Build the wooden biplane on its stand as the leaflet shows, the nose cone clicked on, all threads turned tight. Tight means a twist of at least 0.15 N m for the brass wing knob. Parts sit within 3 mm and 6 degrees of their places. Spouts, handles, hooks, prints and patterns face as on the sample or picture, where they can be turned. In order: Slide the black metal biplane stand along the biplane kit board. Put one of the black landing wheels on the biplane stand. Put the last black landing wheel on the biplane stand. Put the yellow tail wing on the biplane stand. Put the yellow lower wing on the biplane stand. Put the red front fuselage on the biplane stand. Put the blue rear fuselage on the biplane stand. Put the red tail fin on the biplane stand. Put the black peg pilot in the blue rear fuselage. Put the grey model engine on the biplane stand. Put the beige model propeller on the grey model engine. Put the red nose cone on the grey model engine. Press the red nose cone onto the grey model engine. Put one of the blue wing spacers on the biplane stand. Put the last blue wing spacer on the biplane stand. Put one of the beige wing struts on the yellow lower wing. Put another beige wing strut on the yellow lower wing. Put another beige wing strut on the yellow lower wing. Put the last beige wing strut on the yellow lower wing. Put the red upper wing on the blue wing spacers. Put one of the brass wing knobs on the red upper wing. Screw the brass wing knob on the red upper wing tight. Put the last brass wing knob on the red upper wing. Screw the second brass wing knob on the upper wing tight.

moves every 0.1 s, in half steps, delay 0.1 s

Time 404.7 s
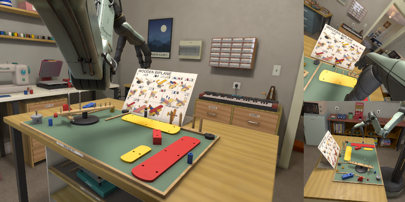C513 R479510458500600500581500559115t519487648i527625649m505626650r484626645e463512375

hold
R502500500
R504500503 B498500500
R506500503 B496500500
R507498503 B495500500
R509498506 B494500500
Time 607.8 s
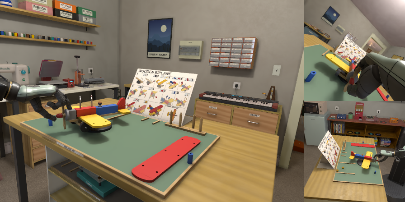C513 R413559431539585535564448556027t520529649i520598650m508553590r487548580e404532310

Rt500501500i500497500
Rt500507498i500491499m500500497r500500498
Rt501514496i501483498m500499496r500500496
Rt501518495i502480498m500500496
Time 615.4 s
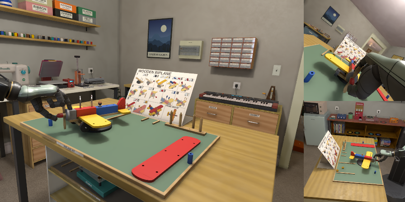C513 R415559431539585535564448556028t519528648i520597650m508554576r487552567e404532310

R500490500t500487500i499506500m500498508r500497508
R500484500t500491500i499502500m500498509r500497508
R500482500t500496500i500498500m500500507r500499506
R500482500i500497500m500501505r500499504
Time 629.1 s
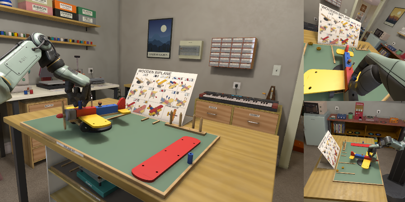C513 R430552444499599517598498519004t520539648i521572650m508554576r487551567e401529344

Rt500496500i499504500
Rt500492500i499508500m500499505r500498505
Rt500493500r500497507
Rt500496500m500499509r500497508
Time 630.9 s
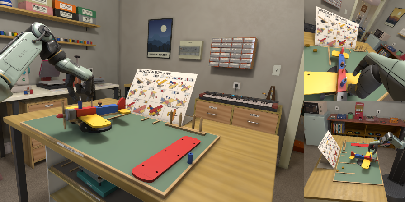C513 R436545437497598517598499522016t520531648i521581650m508552590r487548580e402530342

R583530436498494502500
R584532443500494500500
R586532445500496500500
R589528448498496500500
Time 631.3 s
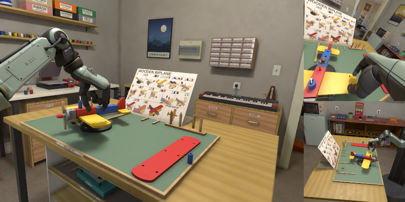C513 R456552421494599516596502527016t520531648i521581650m508552590r487548580e403532327

R593526450498496500500
R593526450500496500500
R594526453500496498500
R596522453498496498500
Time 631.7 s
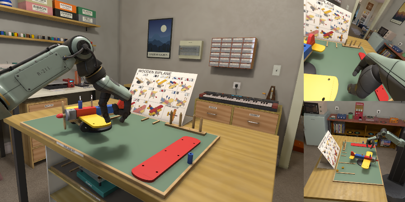C513 R477558410493599515595503531016t520531648i521581650m508552590r487548580e404532325

R596518455498496498500
R598518457
R601516460498498498500
R601512460498498498500
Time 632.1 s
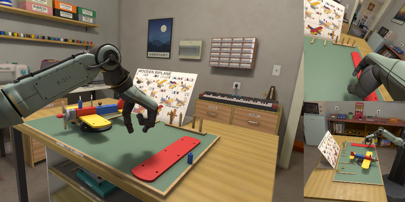C513 R499562400492599514594503533016t520531648i521581650m508552590r487548580e411531328

R601510462499498496500
R600510464499498496500
R600508466501498496500
R596508467501498496500
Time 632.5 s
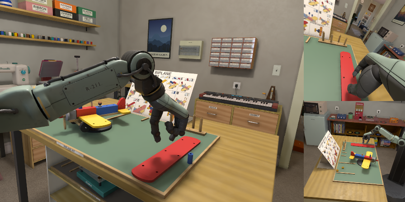C513 R518564393493599513594502535016t520531648i521581650m508552590r487548580e420530331

R582510473
R563510481498500498500
R536512491
R515514497
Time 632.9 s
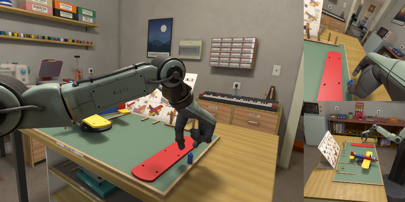C513 R535566387494599513593501536016t520531648i521581650m508552590r487548580e433526333

R504512501
R500508500
hold
R500502502
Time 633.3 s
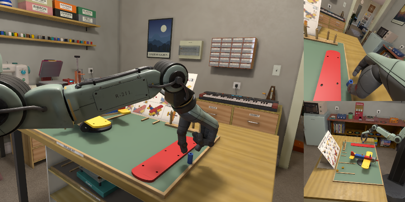C513 R536568387495599513593500536016t520531648i521581650m508552590r487548580e433526333

hold
hold
R500508500
R500518500
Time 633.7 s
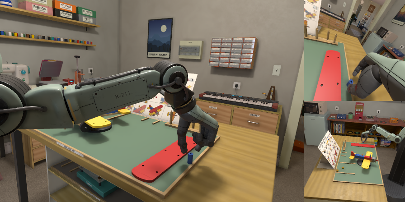C513 R536569387495599513593500536016t520531648i521581650m508552590r487548580e433526333

R500524500
R500524502
R500522502
R500518500
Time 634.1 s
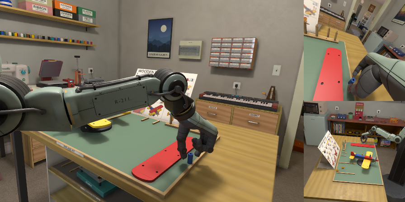C513 R536574387495599513593500536016t520531648i521581650m508552590r487548580e433526333

R500510500
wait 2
Ri500498500
Rt500504500i500495500
Ri500495500
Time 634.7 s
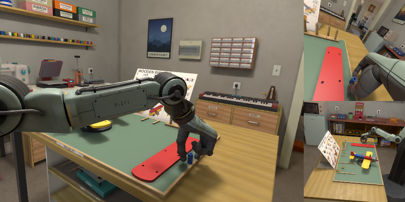C513 R536576387495599513593500536016t520532648i521580650m508552590r487548580e433526333

Ri500494500
Rt500503500i501494500
Ri501494500
Rt500503500i501494500
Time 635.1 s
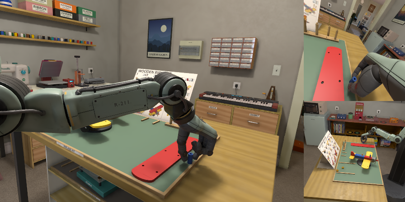C513 R536576387495599513593500536008t520536648i521573650m508552590r487548580e433526333

Rt499503500i500494500
Rt499504500i500494500
Rt500502499i501496498m500500499
Rt501506498i501493497m500500497r500501497
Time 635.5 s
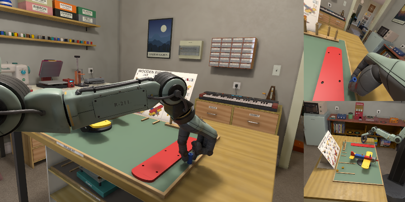C513 R536576387495599513593500536004t519537649i521568651m508552590r487548580e433526333

Rt501508498i501493497m500499496r500500496
Rt501509498i501492498m500500496
Ri501492497m500500496r500500497
Rt500505499i501495498m500500496r500500497
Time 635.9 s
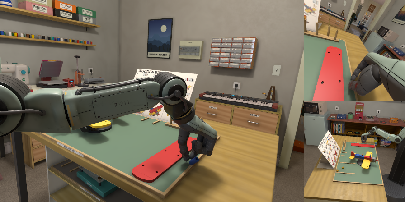C513 R536576387495599513593500536000t520544647i523561648m508552585r487548576e433526333

Rt499496502i499505502m500500505r500500504
Rt499499502i499503503r500500506
Rt500502501i500501502
Rt500505500
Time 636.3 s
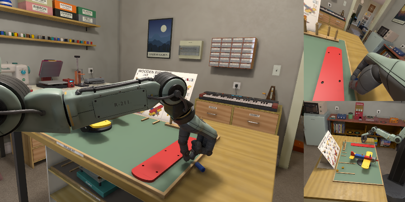C513 R536576387495599513593500536000t519542648i522564650m508552588r487548578e433526333

Rt500506500
Rt500505500
Rt500501499i500497499
Rt500504498i500494498m500500498r500500498
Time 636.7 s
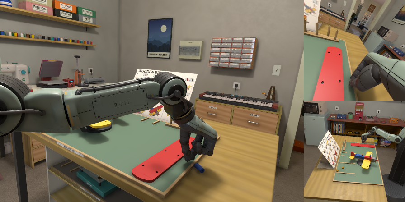C513 R536576387495599513593500536000t519548649i522564651m508552589r487548580e433526333

Rm500500497r500500496
Ri501496499m500500496
Rm500500496r500500497
Rr500501497
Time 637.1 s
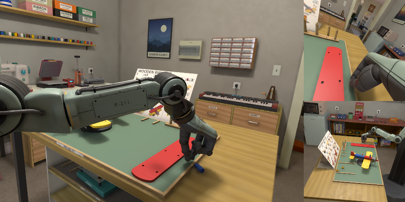C513 R536576387495599513593500536000t519547648i522562650m508552586r487549576e433526333

R500494498502500500500t500502499i500498499m500500499r500501499
R503484496506500501500t500494500i498507500m500500502r500500502
R510480490515500507500t500487500i498516500m500500505r500499505
R520484479528498513500t500487500i497520500m500500505r500499505
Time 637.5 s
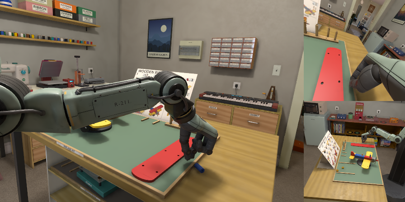C513 R537573387494598517593500536000t519543648i522563650m508552585r487549576e434526332

R525490474538498515500i498515499
R526496472540500516500i499507499r500500501
R521500475536500513500i500502500
R518500481529500509500
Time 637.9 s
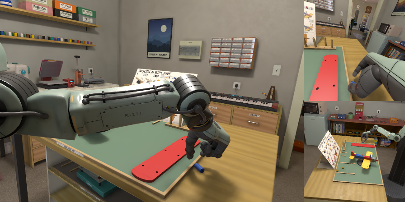C513 R541571383483589542593500537015t519532648i520580650m508552589r487548580e441524327

R510506488519500508500
R505512493509500504500
R502514498504500501500
R500510500
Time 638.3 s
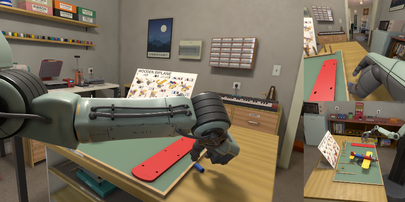C513 R543573381479582553593500537016t519532648i520581650m508552589r487548580e444522325

R500506500
hold
hold
R498502500i500499500
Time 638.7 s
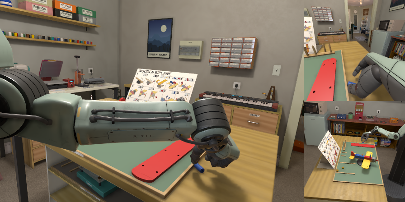C513 R543574381479582553593500537016t519532648i520581650m508552589r487548580e444522325

R498508498502502502500
R498514498t500504499i500496499r500500499
R499518496502502500500t500501500i500498500r500501500
R499520496502504500500r500501500
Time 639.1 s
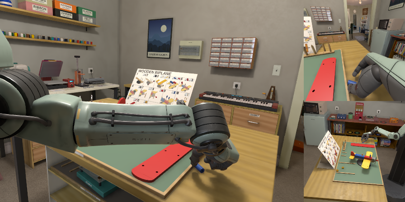C513 R543577380479581554593500536013t519534648i521578650m508552589r487548579e444522325

R498518498t501503499i501496499m500500499r500500499
R500516500t501500500i500499500m500500501r500499500
R500514500i500499500m500500501
R500514500t500503500i500496499m500500499r500500499
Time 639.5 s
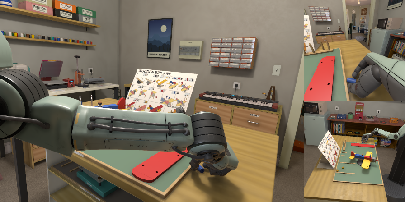C513 R543581380479581555594500535011t520534648i521577650m508552590r487548579e444522325

Rt500508499i501491498m500499496r500500496
Rt500510498i501491498
Rt498498501i499506502m499501502r500500502
Rm500500503
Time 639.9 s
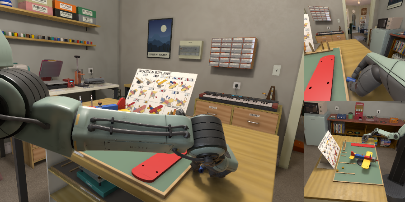C513 R543581380479581555594500535002t522539647i522570648m508551586r487548576e444522325

Rt497494502i499508502m500501502
Rt498498501i500501501m500501501
Rt498503500i500496500
Rt498505500i500494500
Ri500493500
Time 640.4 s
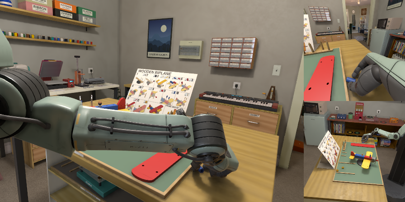C513 R543581380479581555594500535006t521538649i521574651m508553590r487548580e444522325

Rt498505500i501494500
Rt498501499i500497499
Rt499505498i501494498m500500499r500500499
Rt499509497i502491497m500499496r500500497
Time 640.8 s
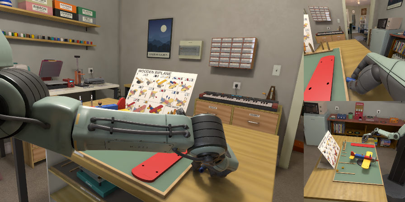C513 R543581380479581555594500535003t521539649i521570651m508553590r487548580e444522325

Rt499510497i502491497r500500496
Rm500500496r500500496
Rm500500496r500500497
Rm500500496r500500497
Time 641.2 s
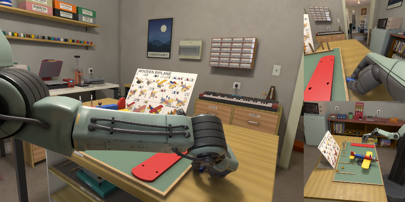C513 R543581380479581555594500535001t522540648i522569650m508552585r487548575e444522325

Ri501491497m500500496r500500497
R498504502m500500496r500501497
R498496502m500500496r500501497
R498488502
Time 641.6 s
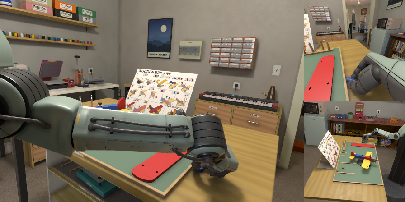C513 R543581380479581555594500535001t522540648i522569650m508553580r487549572e444522325

R498482500t500507498i501493498m500501497r500501497
R498484500t501504499i500497499
R500488500t499498501i499502501m500501500r500501500
Rt500499500i500501500m500500503r500500502
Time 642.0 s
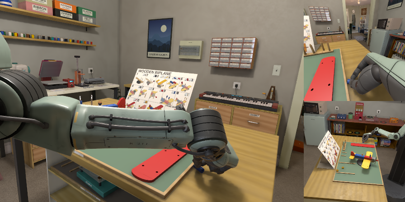C513 R543577380479581555594500535000t521546647i523563649m508553576r487550568e443523325

Rt499498502i500502502m500499513r500498512
Rt499501501i500499501
Rt499502501i500498501
Rt500504500i500497500
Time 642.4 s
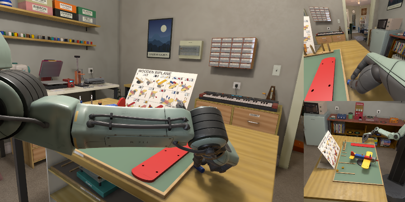C513 R543577380479581555594500535000t520544649i522565650m508552587r487548578e443523325

Rt500500501i500503501m500500501
Rt499484503i498520503
Rt499465503i497537503
Rt501458501i498549499
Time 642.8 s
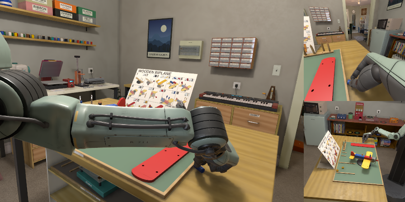C513 R543577380479581555594500535007t519537651i521574653m508552590r487548580e443523325

Rt501461497i499543495
Rt501472495
Rt500485496i500511497
Rt500493498
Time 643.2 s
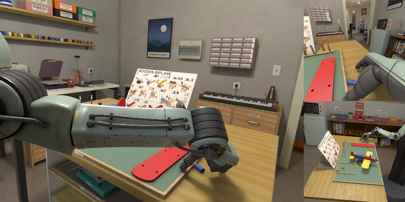C513 R543577380479581555594500535077t520491649i520623649m508552590r487548580e443523325

hold
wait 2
R500498500t500508501i500497501
R500496500t500512501i500493501
R500494500498498500500t500513501i500490501
